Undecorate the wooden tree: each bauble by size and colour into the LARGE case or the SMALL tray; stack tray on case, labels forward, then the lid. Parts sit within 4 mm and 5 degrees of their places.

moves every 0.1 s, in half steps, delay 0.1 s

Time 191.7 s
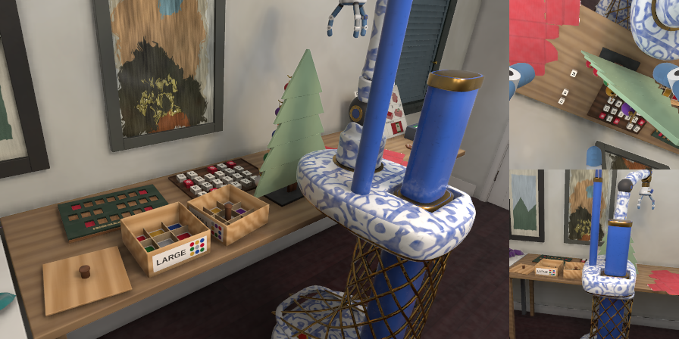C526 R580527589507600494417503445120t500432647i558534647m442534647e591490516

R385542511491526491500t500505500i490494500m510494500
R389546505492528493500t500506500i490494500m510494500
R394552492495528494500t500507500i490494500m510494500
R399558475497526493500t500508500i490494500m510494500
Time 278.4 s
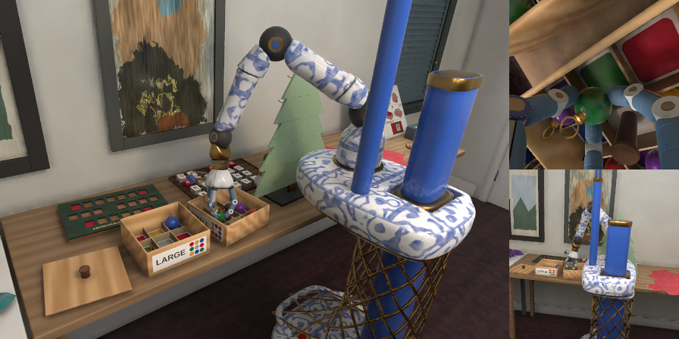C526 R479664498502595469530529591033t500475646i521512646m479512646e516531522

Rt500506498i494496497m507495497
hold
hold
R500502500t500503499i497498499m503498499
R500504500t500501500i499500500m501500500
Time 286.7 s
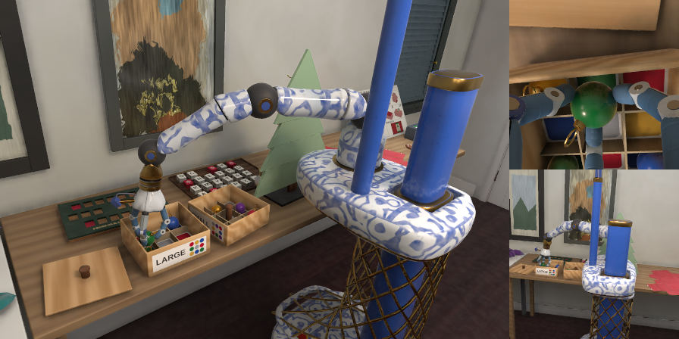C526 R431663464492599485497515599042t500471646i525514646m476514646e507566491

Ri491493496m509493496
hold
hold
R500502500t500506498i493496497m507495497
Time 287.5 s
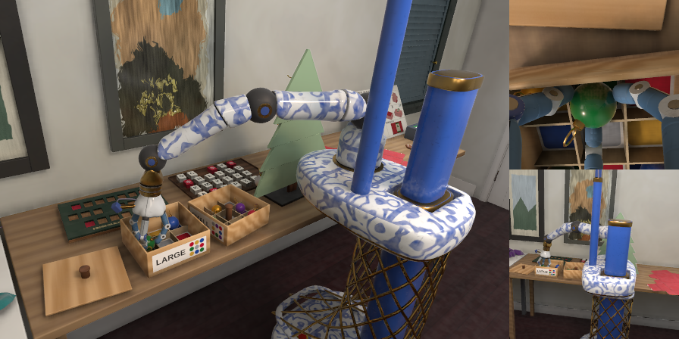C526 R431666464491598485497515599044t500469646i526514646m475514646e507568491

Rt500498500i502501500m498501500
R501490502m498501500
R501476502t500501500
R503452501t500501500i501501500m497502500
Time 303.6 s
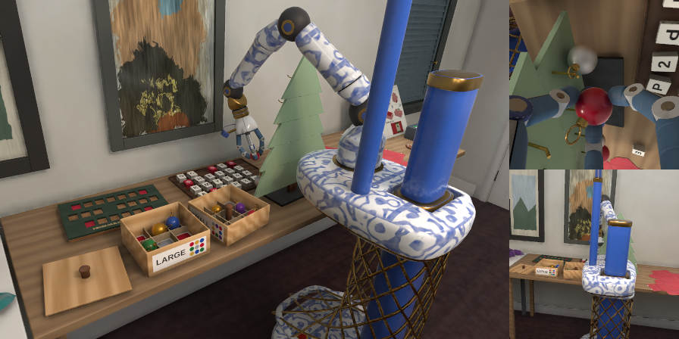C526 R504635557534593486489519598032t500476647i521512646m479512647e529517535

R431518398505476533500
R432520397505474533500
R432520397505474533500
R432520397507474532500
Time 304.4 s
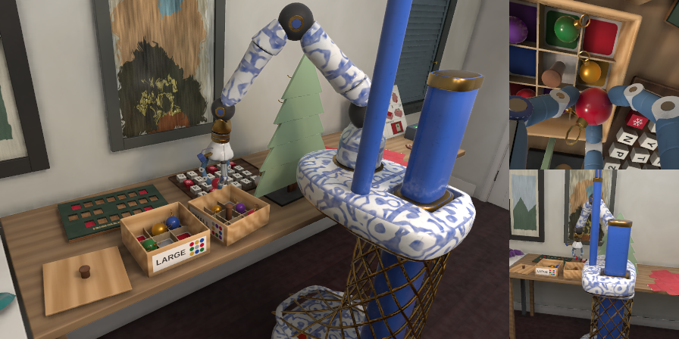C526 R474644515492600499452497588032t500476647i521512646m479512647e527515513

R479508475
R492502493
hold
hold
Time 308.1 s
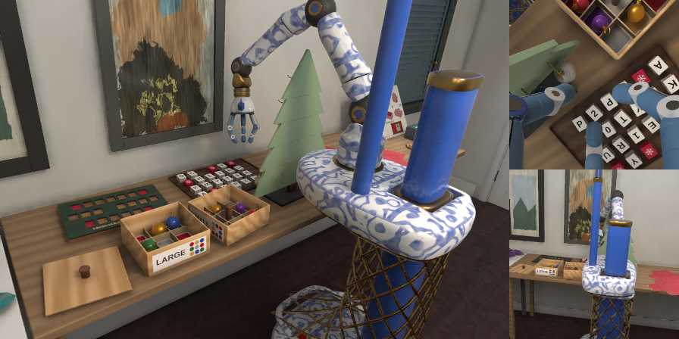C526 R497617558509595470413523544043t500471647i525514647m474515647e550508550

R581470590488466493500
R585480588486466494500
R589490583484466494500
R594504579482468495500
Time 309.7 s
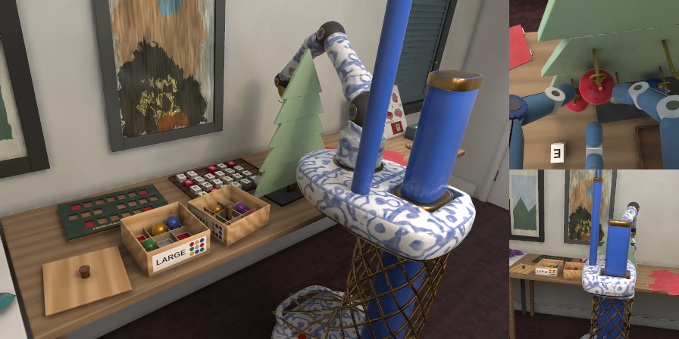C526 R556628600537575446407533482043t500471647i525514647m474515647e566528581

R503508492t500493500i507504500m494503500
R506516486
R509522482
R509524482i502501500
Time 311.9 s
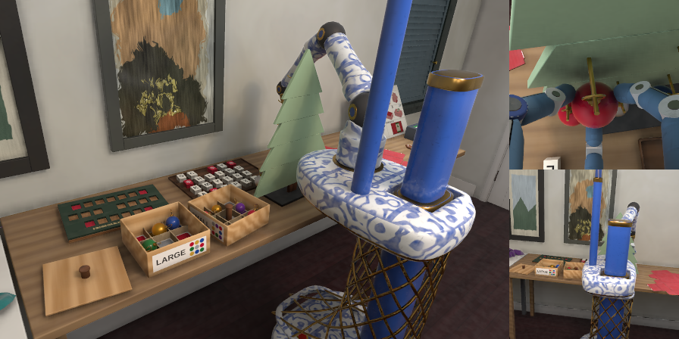C526 R558634595537575446407533482042t500471646i526515646m476514646e567528582

R453470523504508503500
R432460515509516505500
R415446494513524505500m511493496
R407440474513530505500
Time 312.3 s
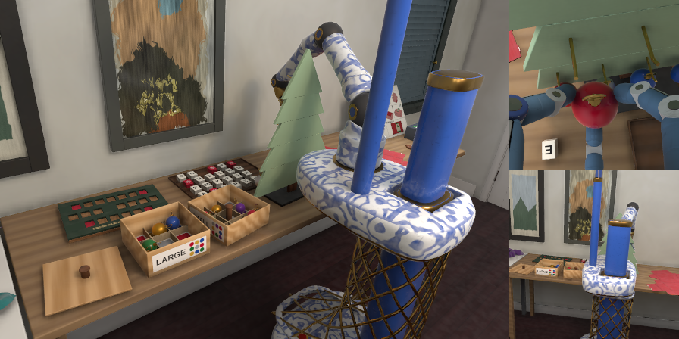C526 R549628599533578446406532488041t500472646i526515646m476514646e564528581

R403440460512532507500
R404444453512532507500
R404448444512530506500
R403454433510528506500
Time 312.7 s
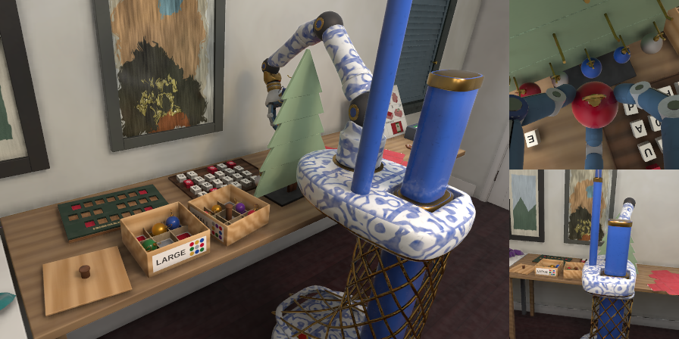C526 R528616592519584449405528512041t500472646i525515646m476514646e561519572

R407462427510524506500
R410468424510522506500
R410476419510520506500
R412486414510520506500
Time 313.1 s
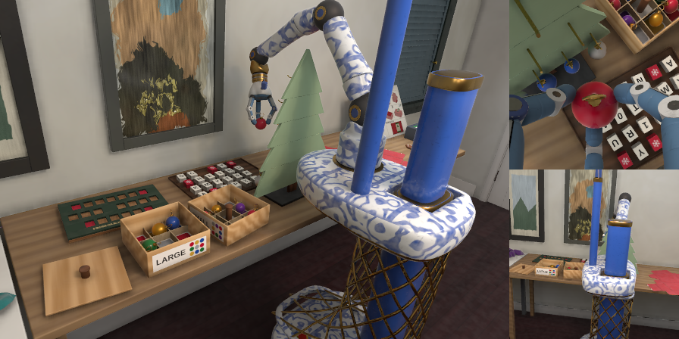C526 R508608576507588454408523531041t500472646i525515646m476514646e558511561

R414494410510518506500
R415500408510516506500
R417508407508514507500
R418514404508514507500t500509497i489492495
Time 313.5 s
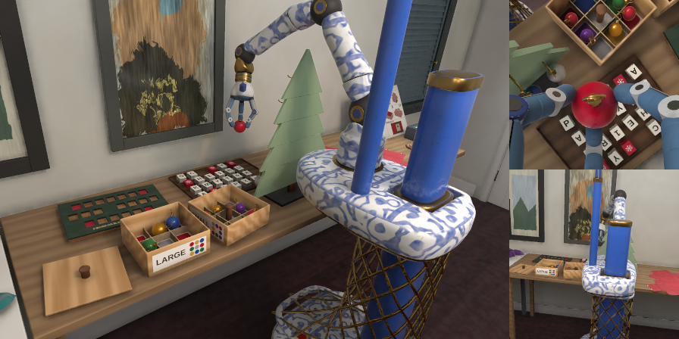C526 R489606558498592460412517544041t500472646i525515646m476514646e553507551

R421520405508514507500
R422526404508514507500
R425532405509514509500
R427534404509512509500
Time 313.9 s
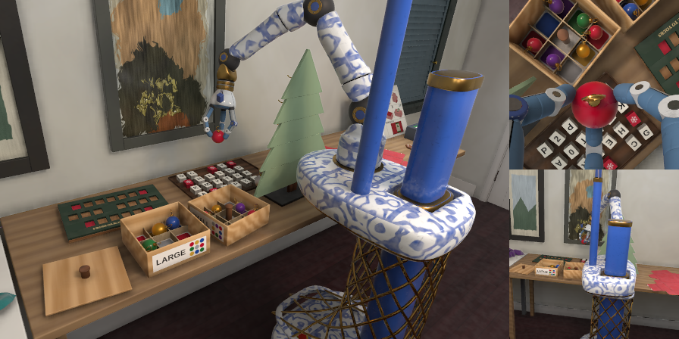C526 R472610538490594466416511554041t500472646i525515646m476514646e545507543

R427538404509512509500
R426542407509514509500
R428544411507516510500
R430548410506514513500
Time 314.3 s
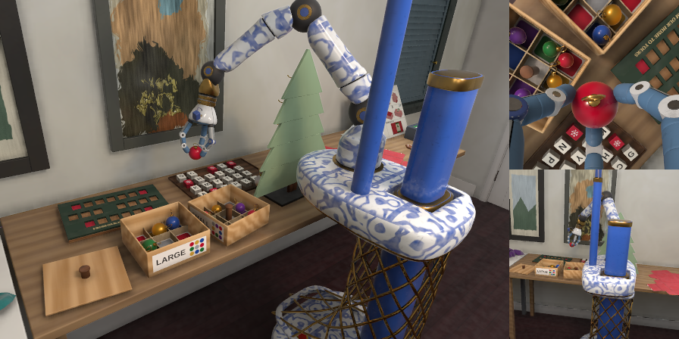C526 R457618517482595473422503562041t500472646i525515646m476514646e535512533

R430550410506514513500
R430552410506516513500
R429554412505518515500
R431556413503518516500
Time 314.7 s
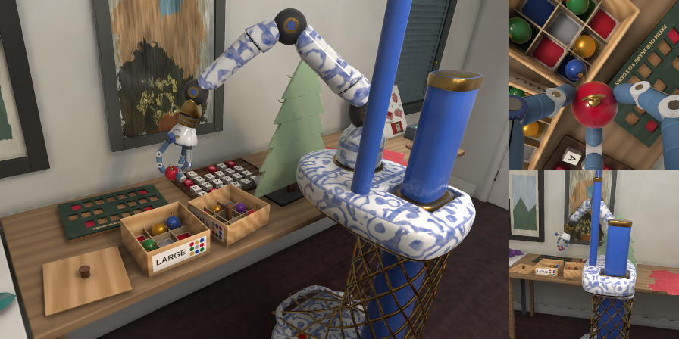C526 R442628498473594479429495570041t500472646i525515646m476514646e523520520

R434554419503516516500
R438552428503516514500
R452544443502514513500
R465536459501510511500
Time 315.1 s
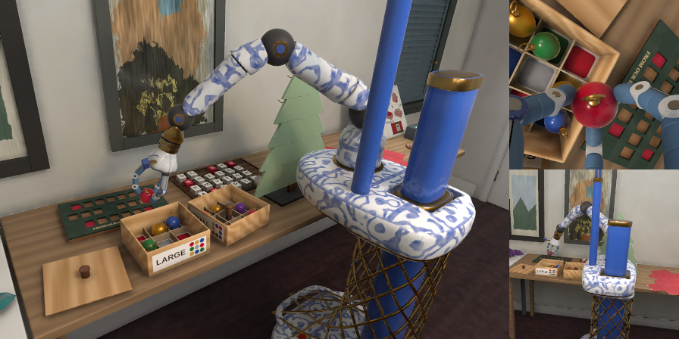C526 R428639481462591485440488579041t500472646i525515646m476514646e515533503

R481520480
R493508495
hold
R501500502501500502500
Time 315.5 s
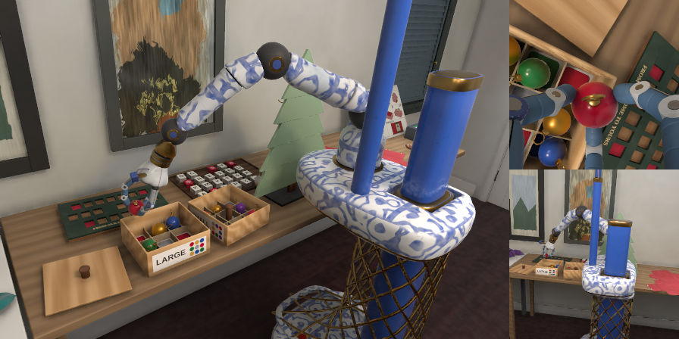C526 R423644475457589487444485581041t500472646i525515646m476514646e513539496

R501500502
hold
hold
hold
R499530503
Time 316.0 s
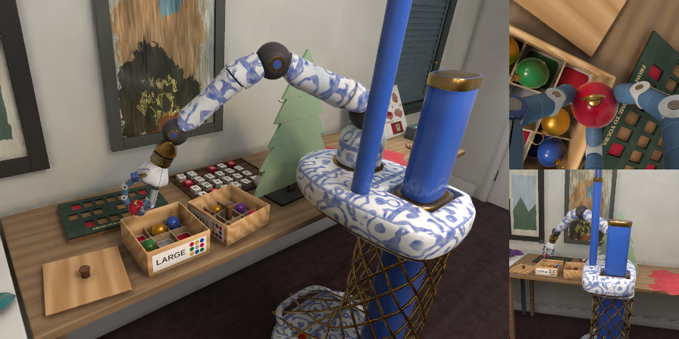C526 R423644475456589487444484581041t500472646i525515646m476514646e513539496

R498560501
R498576501
R500572500
R502556499
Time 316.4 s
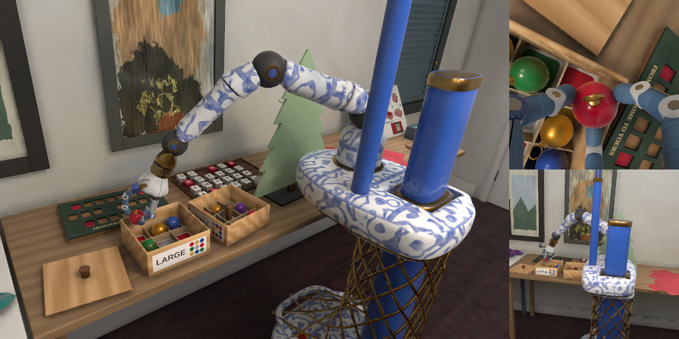C526 R422655475457589487444484581041t500472646i525515646m476514646e510546496

R500536500i489491496m512494495
R500518500
hold
hold
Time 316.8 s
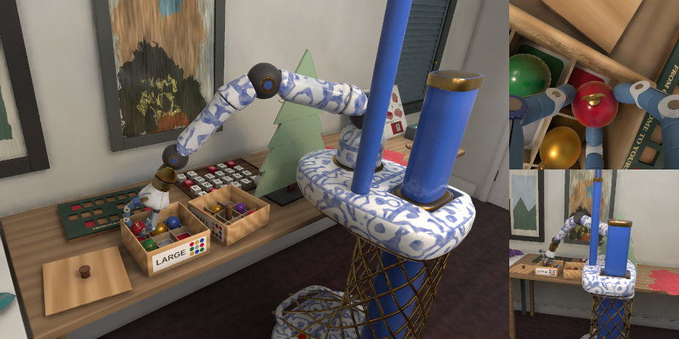C526 R422663475457589487444484581041t500472646i526514646m476514646e508552496

hold
R501502502t500505498i494496498m505497498
R500504500t500501500i499500500m500500501
Rt500499500i501501500m499500500
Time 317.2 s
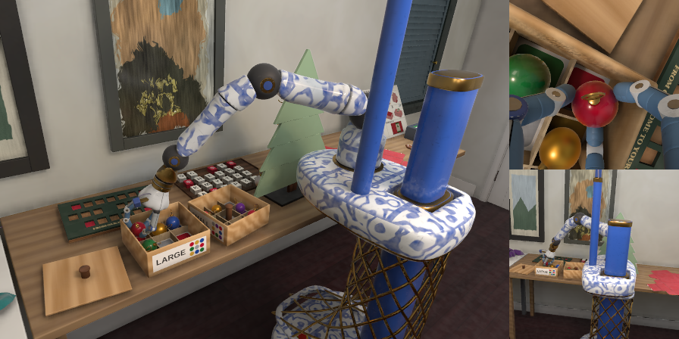C526 R422664476457589487444484581042t500471646i527514647m477515646e508553496

R502500499t500498500i501501500m499501500
Rt500498500i502501500m498501500
Rt500497500i502501500m498501500
R500488500i502501500m498501500
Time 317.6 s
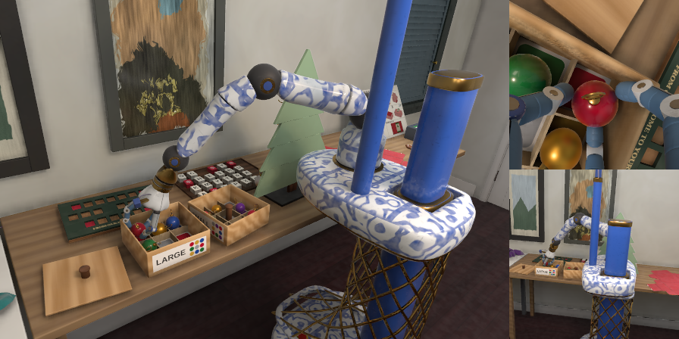C526 R423664475456589487444484581047t500469647i528516647m475516647e508553496

R501474502t500498500m497501500
R505450506499502498500
R514434515499506494500t500499500
R542440542501514484500
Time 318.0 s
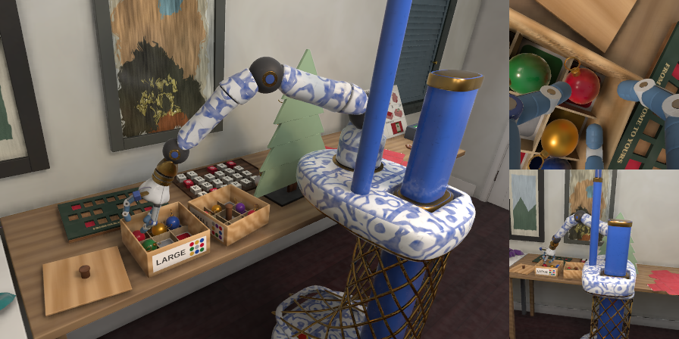C526 R423657476457589487445485582051t500467647i530517647m472517647e509548496

R573460567500524473500i499500500m499500500
R588472582502530468500
R593474582501532466500
R594474579504532467500
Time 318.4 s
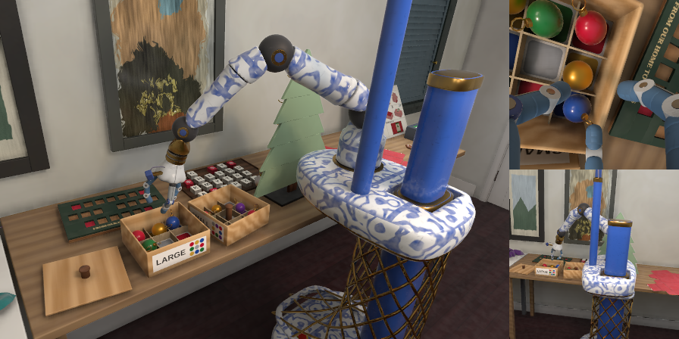C526 R439649490472596494458493590052t500466647i529517647m471517647e515534499

R595474581504532467500
R597476580507532468500
R597476582507532468500
R597478580507532468500
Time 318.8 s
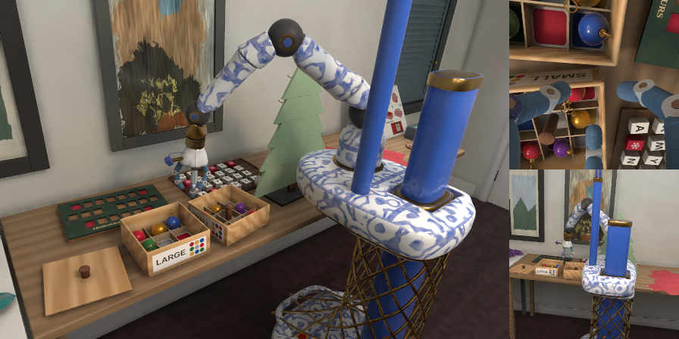C526 R459643507493600501478497598052t500466647i529517647m471517647e521525502

R597482582505534469500
R596488584505534469500
R596494587507534468500
R593502591507532468500
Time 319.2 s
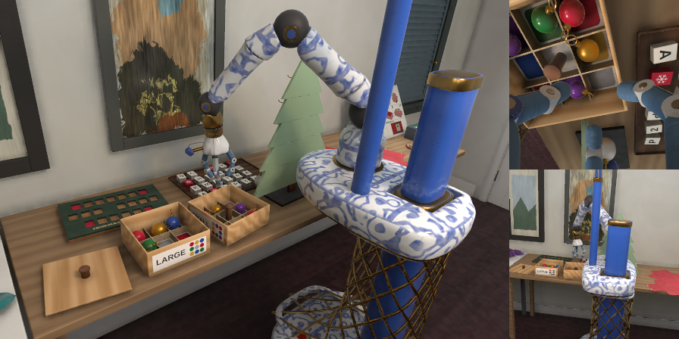C526 R480640525516599503501496600052t500466647i529517647m471517647e524519506

R589510588507530468500
R587520587508530470500
R580526579507528472500
R567528561506520479500
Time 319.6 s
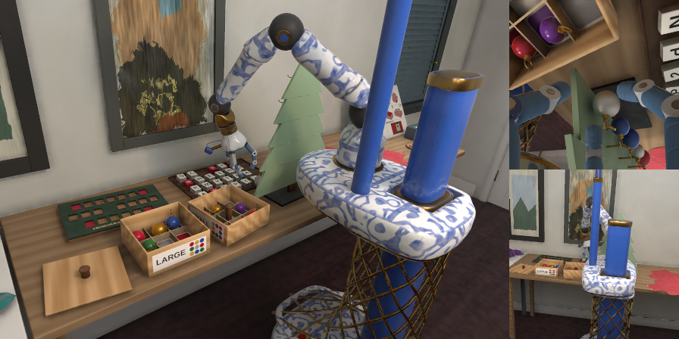C526 R499643543537593502522489597052t500466647i529517647m471517647e522522513

R550526538504512485500
R527514518503506492500
R509506505
hold
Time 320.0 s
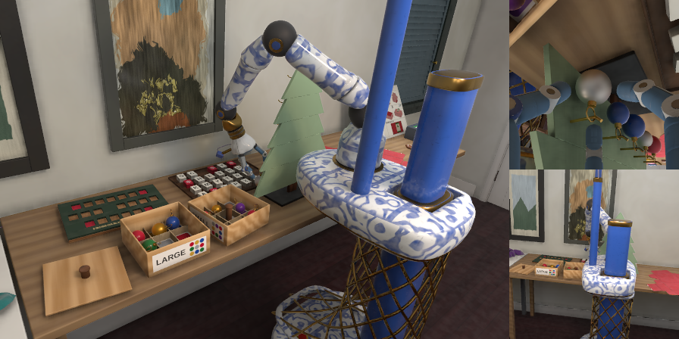C526 R508647550545589500529485595052t500466647i529517647m471517647e518527517

hold
R509516500t500498500i502501500m498501500
R518532500
R521536501m498501500
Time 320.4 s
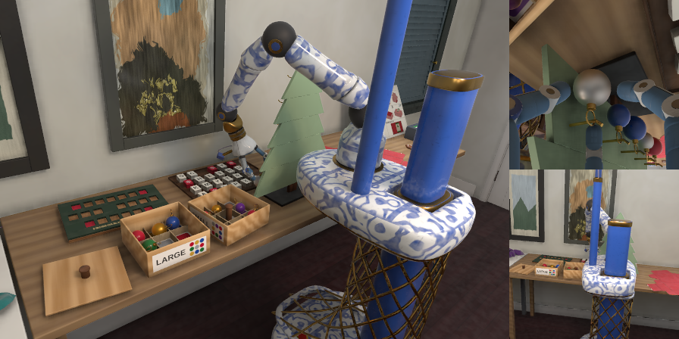C526 R509649550545589501529485595053t500465647i530517647m470517647e518527517

R519532502
R512518501
hold
hold
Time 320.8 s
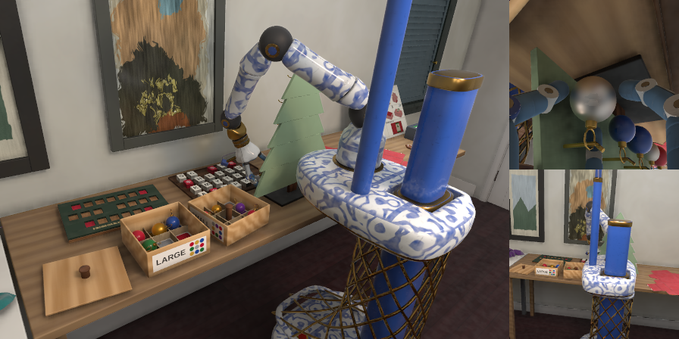C526 R512654550545589501529485595056t500464647i531518647m469518647e516530518

R500500500
hold
hold
hold
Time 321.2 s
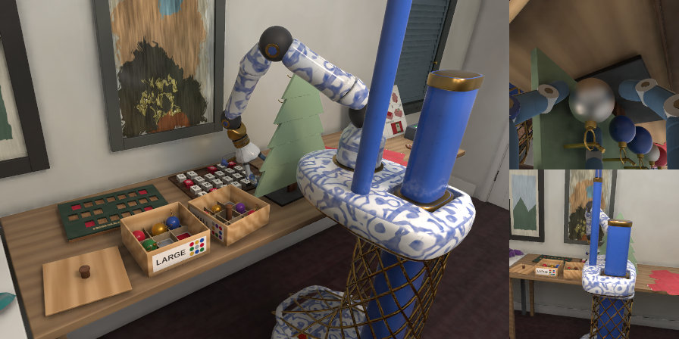C526 R512654550545589501529485595056t500464647i531518647m469518647e516530518

hold
hold
hold
hold
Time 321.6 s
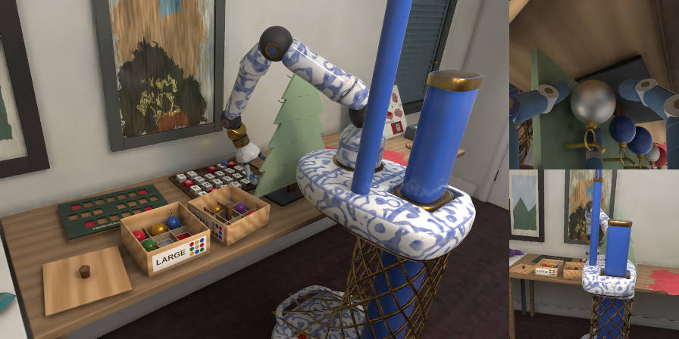C526 R512654550545589501529485595056t500464647i531518647m469518647e516530518

hold
hold
R502502499t500505500i495497500m505497500
R502504499
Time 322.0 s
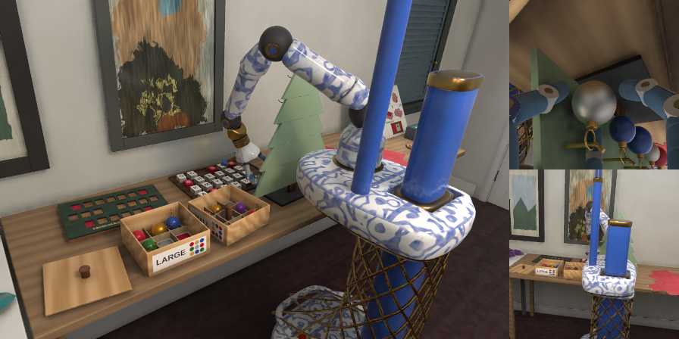C526 R512654550545589501529485595056t500464647i531518647m469518647e516530518

Rt500505500i495497500
Rt500505500i495497500m505497500
Rt500505500i495497500m505497500
Rt500503500i497499500m502499500
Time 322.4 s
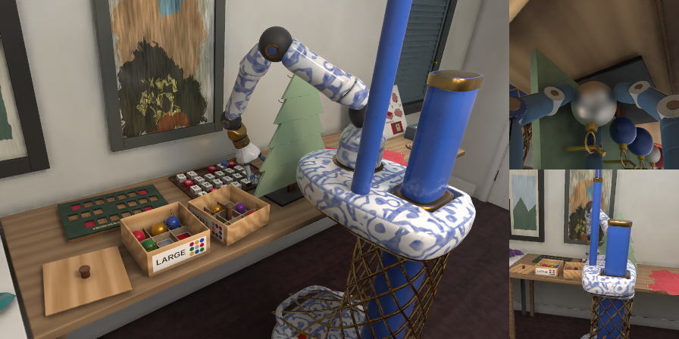C526 R513655550545589501529485595044t500470647i526515647m474515647e516531518

Rt500503499i495497498m505497498
Rt500507497i491495496m509495496
R499496503t500509496i488493494m513493494
R495492507
R486486518m511494496
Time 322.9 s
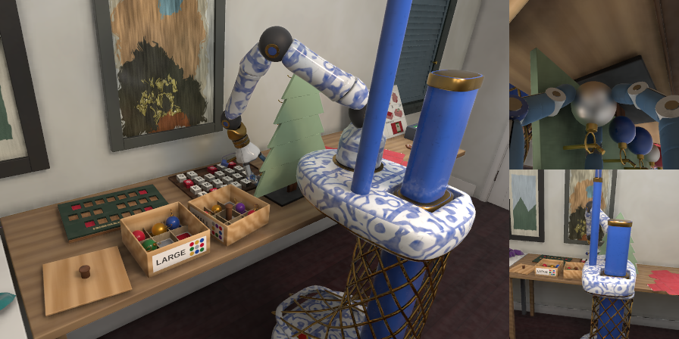C526 R512654550545589501529485595041t500472646i524514647m475514646e516531518

R475482521
R452476507501494502500
R431474487499488503500
R417472452496482506500
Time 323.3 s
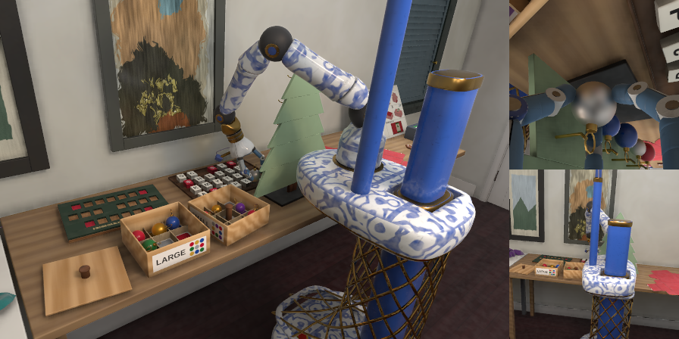C526 R505650553544590502526485595041t500472646i524514646m475514646e516531519

R413476422493478508500
R416478405490476507500
R422482402490476507500
R423486402488474508500
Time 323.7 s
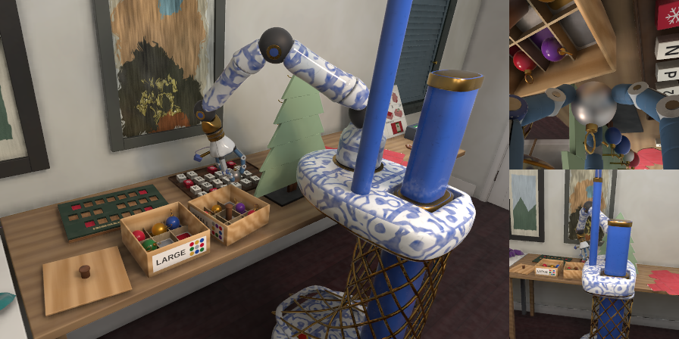C526 R487645536540592504511491599041t500472646i524514646m475514646e515531512

R424490399486474509500
R426494398487476511500
R429496399487476511500
R430498396486476513500
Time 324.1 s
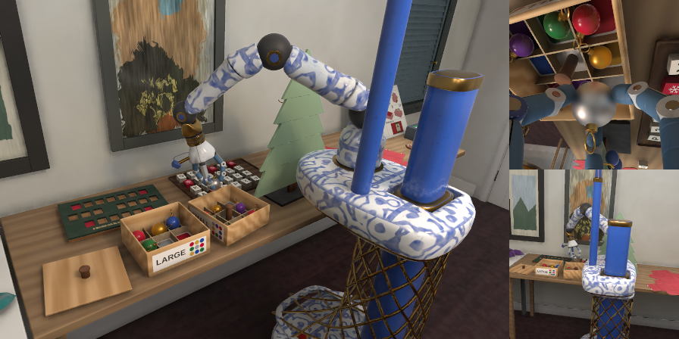C526 R470644515533594503493500600041t500472646i524514646m475514646e514534505

R432502395487476515500
R432506395488476517500
R432510397491476518500
R437512402494478519500
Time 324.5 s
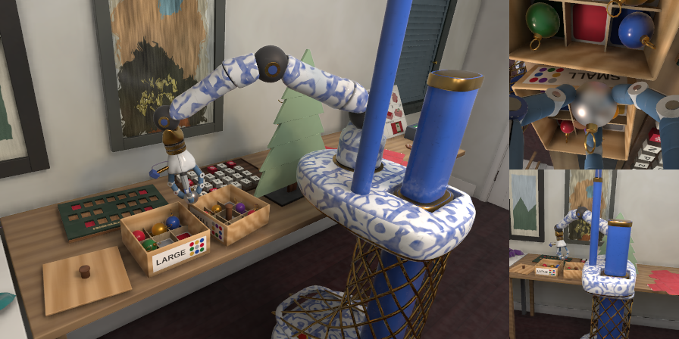C526 R456644492523597500475506597041t500472646i524514646m475514646e512541498

R443514410494480521500
R455516426495484518500
R468516447498488514500
R482510473500494509500
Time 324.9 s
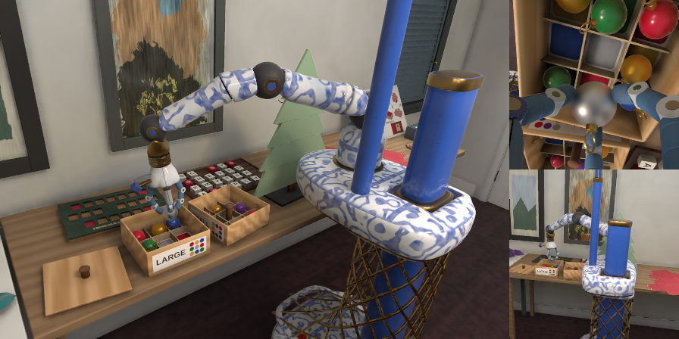C526 R444647475512599499461505592041t500472646i524514646m475514646e510551491

hold
hold
hold
hold
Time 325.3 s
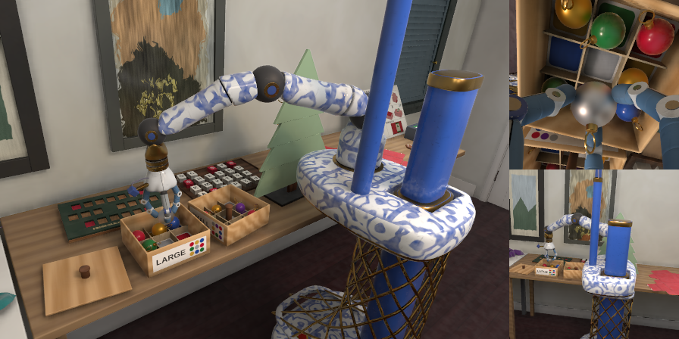C526 R443648472509600499460504591041t500472646i524514646m475514646e510553489

hold
R498530501
R496560502
R496576502
R498570501
